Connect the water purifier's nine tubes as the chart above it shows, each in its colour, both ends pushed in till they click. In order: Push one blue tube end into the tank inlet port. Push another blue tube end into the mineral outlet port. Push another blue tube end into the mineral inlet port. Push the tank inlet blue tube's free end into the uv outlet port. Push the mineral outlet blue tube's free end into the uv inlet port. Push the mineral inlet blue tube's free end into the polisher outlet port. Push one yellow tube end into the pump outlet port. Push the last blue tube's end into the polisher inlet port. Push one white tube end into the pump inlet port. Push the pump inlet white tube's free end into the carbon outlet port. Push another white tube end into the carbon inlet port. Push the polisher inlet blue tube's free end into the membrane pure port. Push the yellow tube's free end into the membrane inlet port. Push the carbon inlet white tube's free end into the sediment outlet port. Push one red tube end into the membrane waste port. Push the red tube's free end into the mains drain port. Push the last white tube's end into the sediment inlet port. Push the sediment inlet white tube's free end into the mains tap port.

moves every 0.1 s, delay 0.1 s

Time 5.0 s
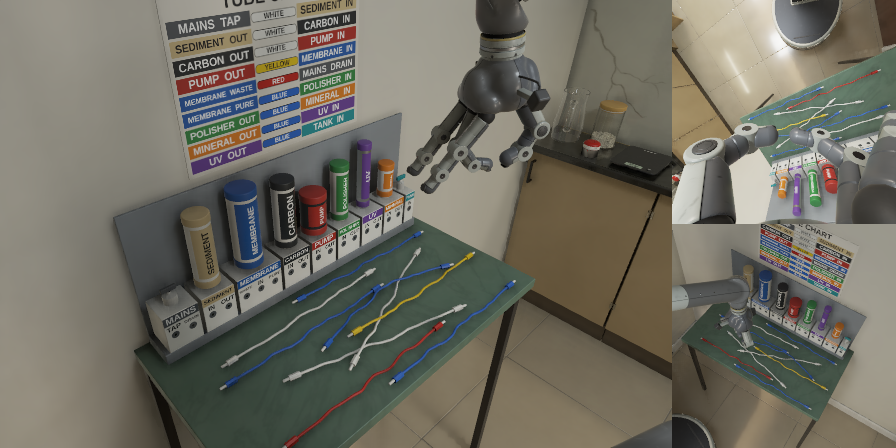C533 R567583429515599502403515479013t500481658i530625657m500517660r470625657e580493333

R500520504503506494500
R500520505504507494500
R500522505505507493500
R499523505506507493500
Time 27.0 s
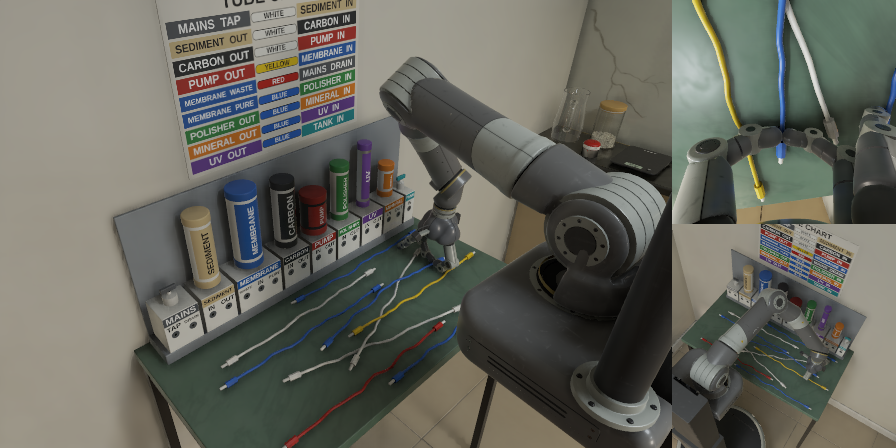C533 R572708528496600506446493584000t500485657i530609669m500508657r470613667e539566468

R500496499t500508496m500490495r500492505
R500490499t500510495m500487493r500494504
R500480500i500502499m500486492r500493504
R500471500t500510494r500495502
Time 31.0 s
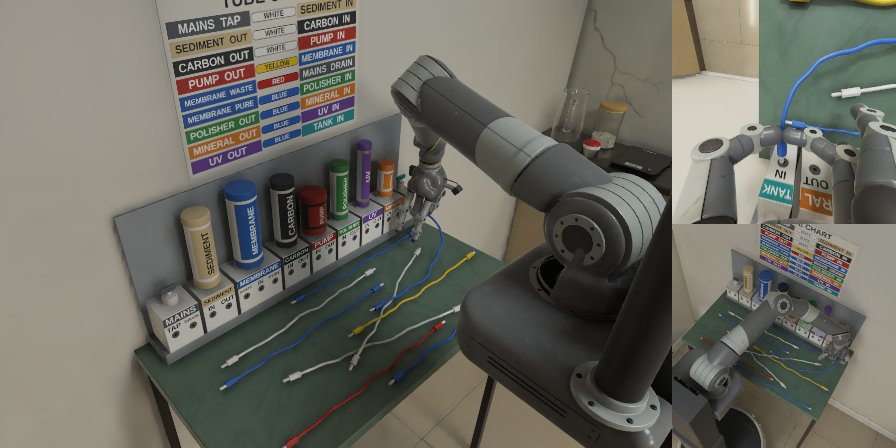C533 R571689563507598517431517430000t500486659i530595676m500508660r470593677e544566472

R498502502r500501499
R496504503500499499500
R496504502
R496503502
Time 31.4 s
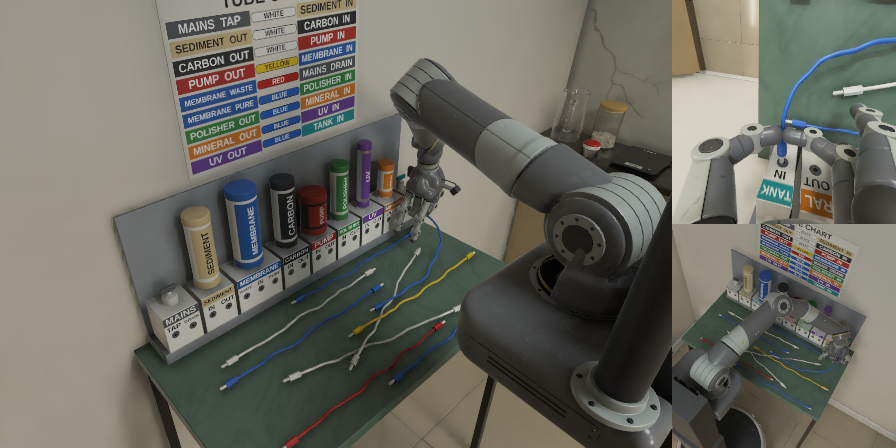C533 R570690564508598517432518429000t500486659i530594677m500508660r470594676e544568472

R497502503
hold
R498500502
R496499502
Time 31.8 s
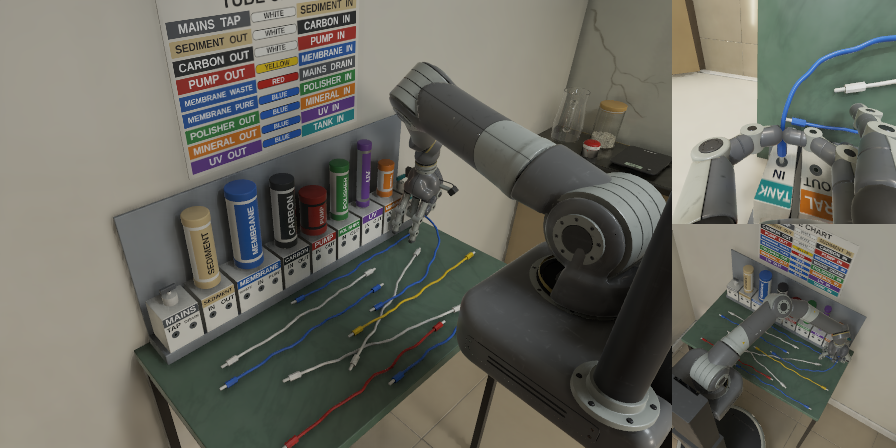C533 R569691565508598517432518429000t500486659i530594677m500508660r470594676e544569472

R496498502
R495498502t500508494i500501499m500490494r500501500
R495498502t500506496i500505497m500493497r500505498
Rt500505497i500511494m500495498r500511495
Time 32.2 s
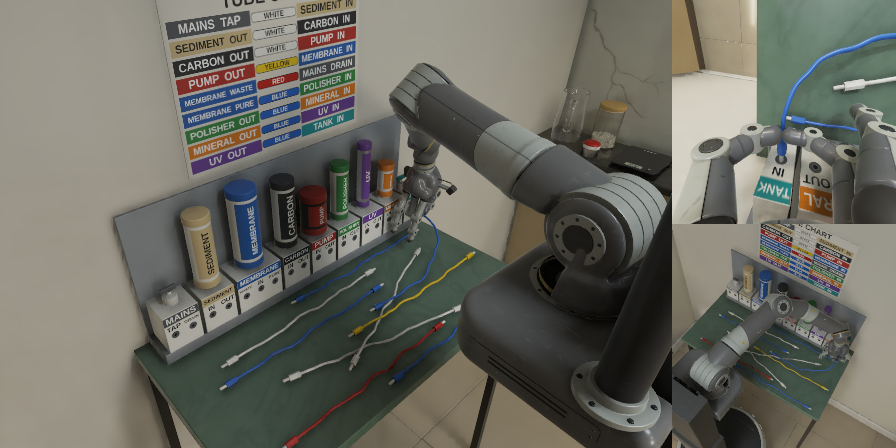C533 R568691565508598517432518429000t500486659i530596676m500508660r470596676e543570472

Ri500514493r500514493
Ri500513493r500513493
R497499503501500501500i500510494r500510494
R495498504502498502500i500507495r500507495
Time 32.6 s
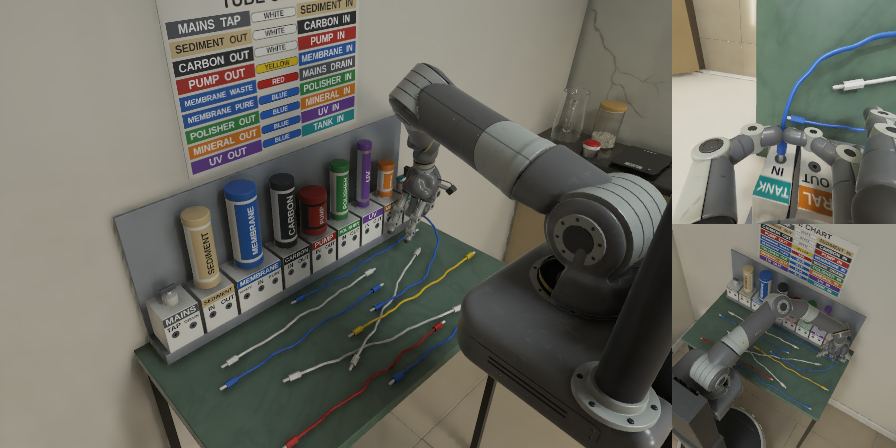C533 R568691565508598517432518429000t500487659i530611668m500508660r470611668e543570472

R493498506502497502500
R489497508503496503500i500503498r500503498
R485496510503496503500r500502498
R483495511502497502500i500501499
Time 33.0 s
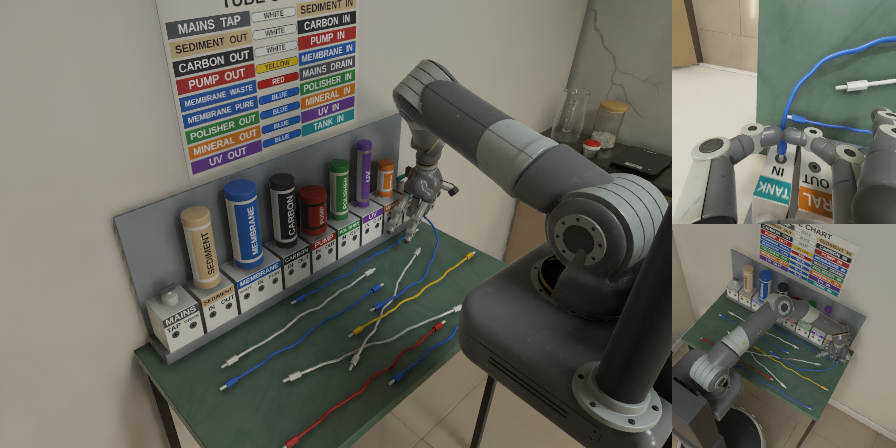C533 R568691565504598520434517427000t500487659i530616664m500508660r470616664e545568473

R480495512
R479494511m500495497
Rm500495497
R483492508t500506495
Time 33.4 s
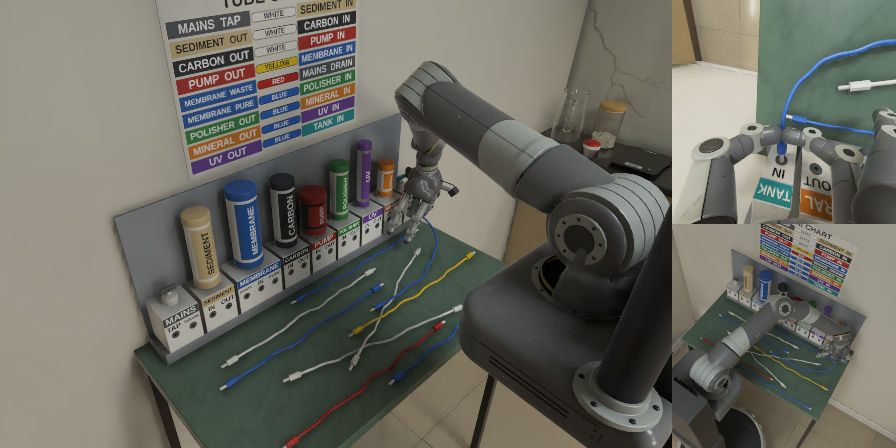C533 R568692566504598519434517426000t500486661i530616664m500507660r470616663e545569473

R487492505
R489493504
R491494503
R492495504
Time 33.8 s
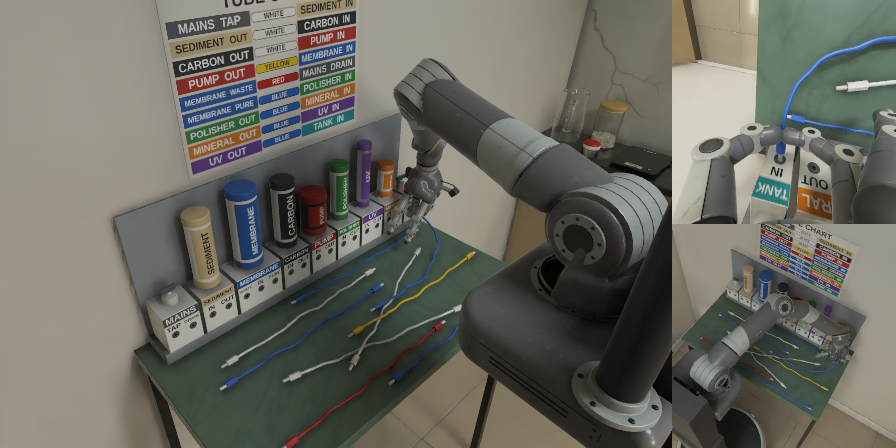C533 R567692565503598520435517426000t500486660i530616664m500506659r470616663e545568473

Rt500506497m500496498
R496499503t500506497m500495498r500500501
R498500503i500499501m500494497r500499501
Rt500506497i500498502m500493497r500497502
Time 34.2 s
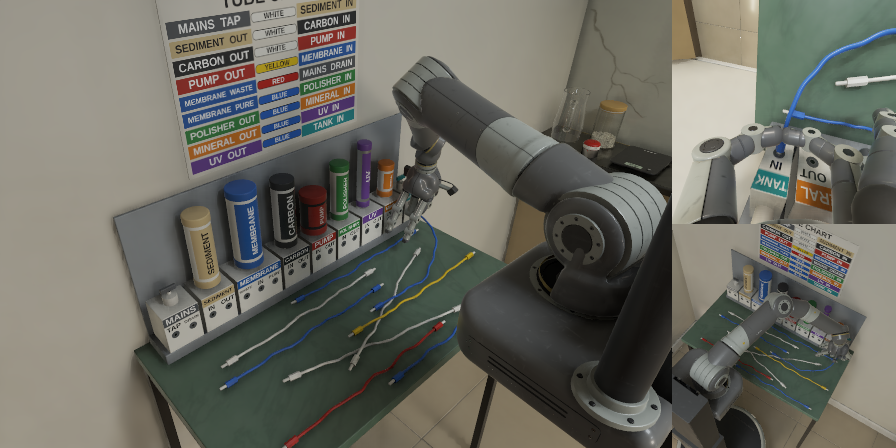C533 R566690566503598521435517426000t500488659i530616664m500506659r470617663e545567472

Rt500507496i500497502m500492496r500498501
R500500500500500500500i500497502r500498502 B500500500
Rt500507496i500497502m500491496r500498502
Rt500508495i500498501m500490495r500497502
